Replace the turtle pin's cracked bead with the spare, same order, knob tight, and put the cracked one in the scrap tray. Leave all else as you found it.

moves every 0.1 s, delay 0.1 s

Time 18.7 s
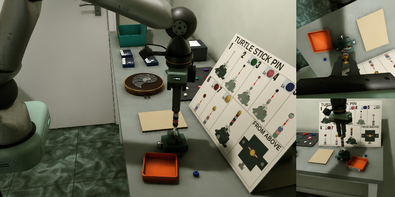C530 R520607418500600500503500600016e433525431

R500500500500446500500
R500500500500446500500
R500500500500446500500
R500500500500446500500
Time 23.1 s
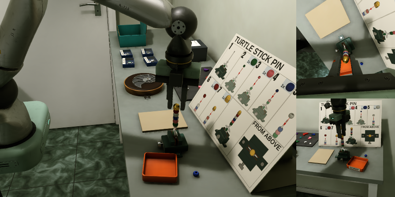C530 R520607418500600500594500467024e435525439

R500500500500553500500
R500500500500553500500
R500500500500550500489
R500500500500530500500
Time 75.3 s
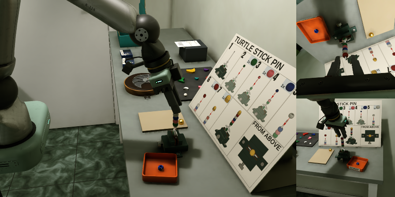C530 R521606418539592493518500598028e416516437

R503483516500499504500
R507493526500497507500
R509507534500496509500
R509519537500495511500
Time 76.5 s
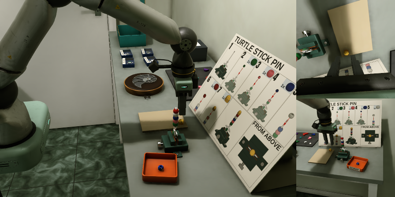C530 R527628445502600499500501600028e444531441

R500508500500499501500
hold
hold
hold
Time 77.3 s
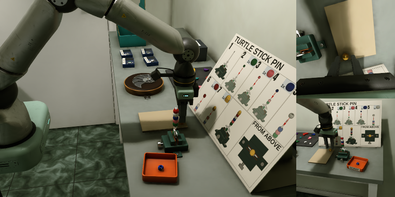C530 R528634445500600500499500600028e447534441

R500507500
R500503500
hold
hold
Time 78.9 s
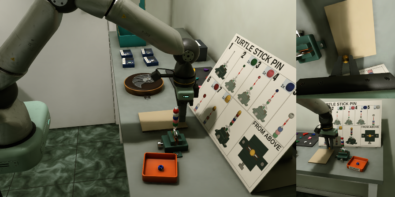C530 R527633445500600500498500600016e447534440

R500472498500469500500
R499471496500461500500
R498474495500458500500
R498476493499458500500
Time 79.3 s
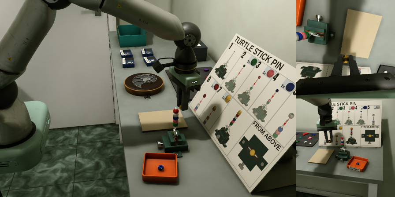C530 R527621444500600501451500587016e443531437

R497478492500457500500
R497480491500457500500
R497482489500457500500
R496483489500457500500e494498485
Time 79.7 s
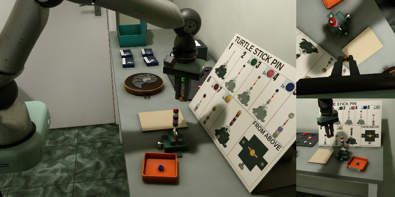C530 R526611440500600500408500539016e439529433

R496484487500458500500
R496485485500458500500
R496486484500457500500
R495488482500457500500
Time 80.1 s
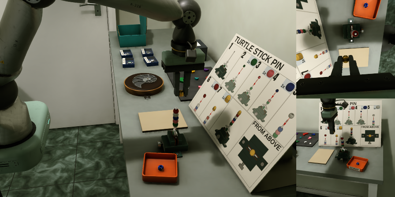C530 R524604434500600500404500474016e436528426

R494490480500458500500
R493493478500458500500
R493497476500458500500
R493504478500463500500
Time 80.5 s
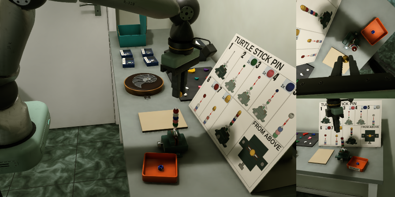C530 R521600425500600500440500420016e432527420

R495510483500472500500
R498509490500484500500
R499504497500493500500
R500501500
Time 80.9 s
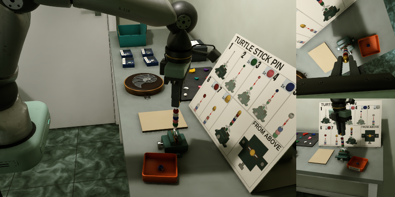C530 R520603418500600500472500404016e431528415

R500500500
hold
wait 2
R500501500
hold
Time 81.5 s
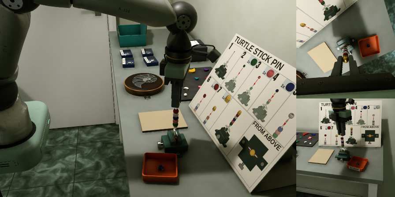C530 R520604418500600500473500404016e431528415

R500503500
R500504500
R501504500
R500504500
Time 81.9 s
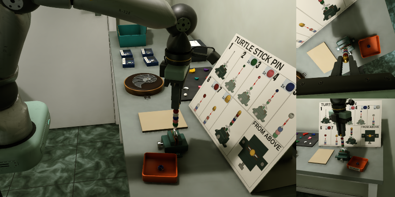C530 R520605418500600500473500404016e431528415

R500505500
R500504500
R500502500
R500500500
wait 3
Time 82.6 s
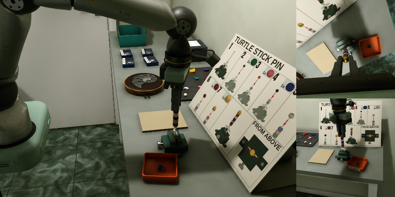C530 R520606418500600500473500404016e431528414

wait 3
R501501500500504500500
R501501500500523500500
R501501500500543500500
R501501500500552500500
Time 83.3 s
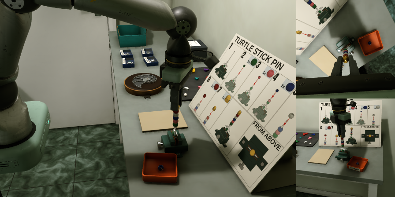C530 R520606418500600500458500409016e431528416

R501501500500554500500
R501501500499554500500
R500501500499554500500
R500501500500554500500
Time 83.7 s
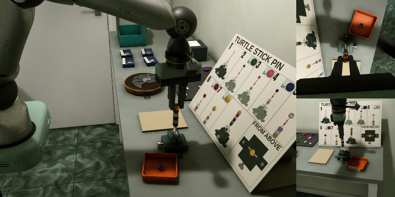C530 R520606419500600500402500479016e432526421

R500501500500554500500
R500501500500554500500
R500501500500554500500
R500501500500554501500
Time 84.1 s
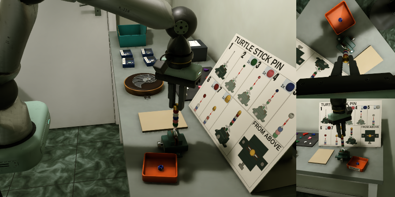C530 R520606418500600500419501559016e432525426

R500501500500554501500
R500501500500554500500
R500501500500554500500
R500501500500554500500
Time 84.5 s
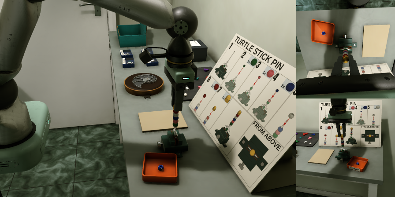C530 R520606418500600500490500599016e433525431

R500501500500553500500
R500501500500553500500
R500501500500554500500
R500501500500554500500
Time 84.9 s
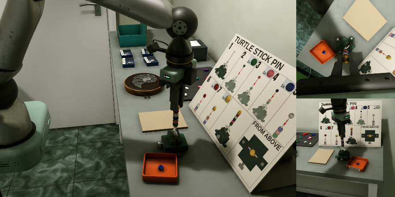C530 R520606418500600500566500575016e434525435

R500501501500554500500e501500506
R500501501500554500500
R500501501500554500500
R500501501500554500500
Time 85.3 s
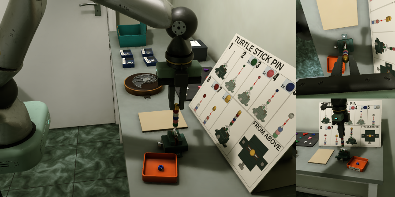C530 R520607418500600500599500511016e435525438

R500501501500554500500
R500501501500553500500
R501501501500553500500
R501501501500554500500
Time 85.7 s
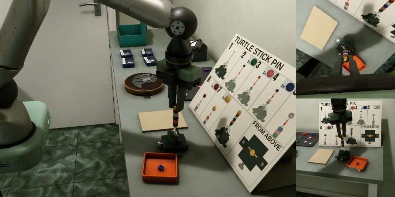C530 R520607418500600500568500426016e436526443

R501501500500551500500
R501501500500531500500
hold
R501501500
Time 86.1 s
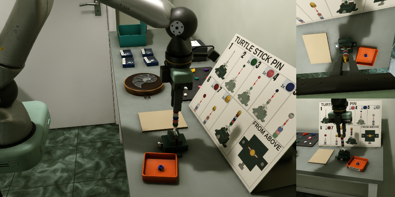C530 R520607418500600500515500401016e437526446

R501501500500500499500
hold
hold
R501501500500498500510
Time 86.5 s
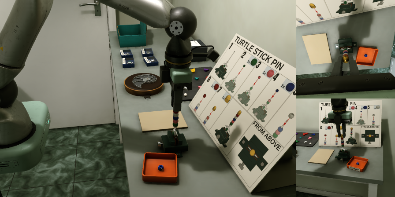C530 R520607418500600500515500401016e436526447

R501501500500494500508
R501501500500475500500
R500500500500456500500
R500499500500448500500
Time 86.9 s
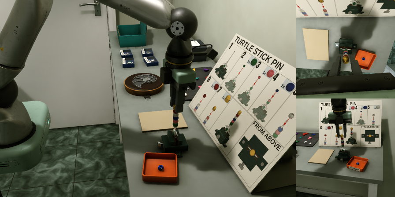C530 R520607418500600500541500409024e436526446

R500500500500447500500
R500500499500447500500
R500500500500447500500
R500499500500447500500
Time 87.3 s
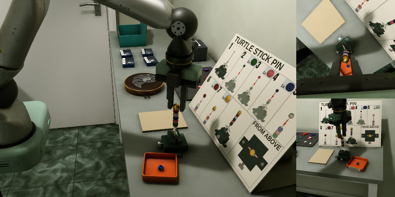C530 R520607418500600500595500468024e435526442

R500500500500447500500
R500500500501447500500
R500500500501447500500
R500500500500447500500
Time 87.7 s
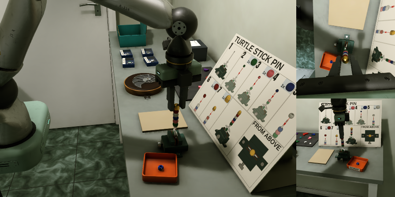C530 R520607418500600500588500547024e434525437

R500500500500447500500
R500500500500447500500
R500500500500447500500e497500487
R500500500500448500500
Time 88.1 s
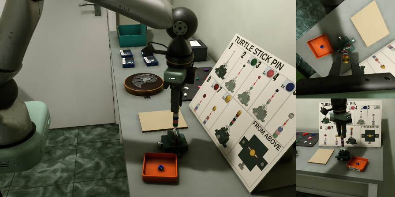C530 R520607418500600500525500597024e434525434

R500500499500448500500
R500500501500447500500
R500500500500447500500
R500500500500447500500
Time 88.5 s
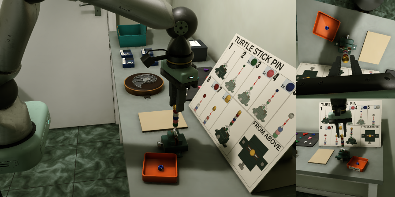C530 R520607418500600500447500585024e433525429

R500500500500447500500
R500500500500447500500
R500500500500447500500
R500500500500447500500
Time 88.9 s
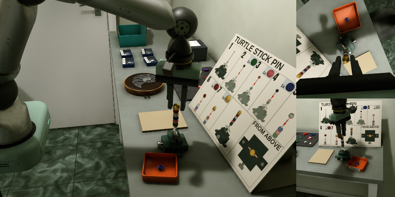C530 R520607418500600500402500518024e432526424

R500500500500447500500
R500500500500447500500
R500500500500451500490
R500500500500471500500
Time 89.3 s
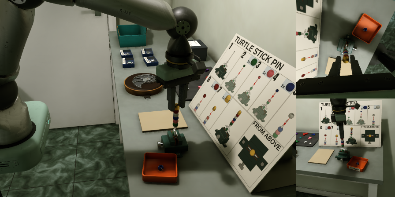C530 R520607418500600500419500441024e432527420

R500500500500496500500
R500500500500522500496
R500500500500542500500
R500500500500550500500
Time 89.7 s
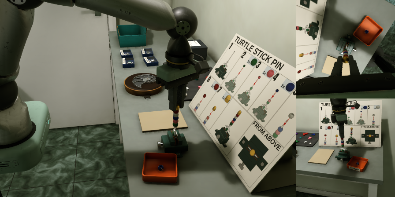C530 R520607418500600500415500448016e432527420

R500500500500552500500
R500500500500551500500
R500500500500551500500
R500500500500551500500
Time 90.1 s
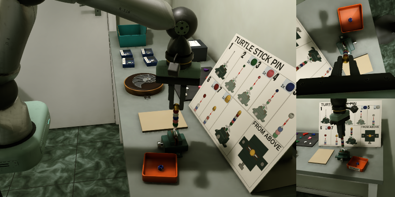C530 R520607418500600500403500524016e432526424

R500500500500551500500
R500500500500551500500
R500500500500551500500
R500500500500551500500e502500506
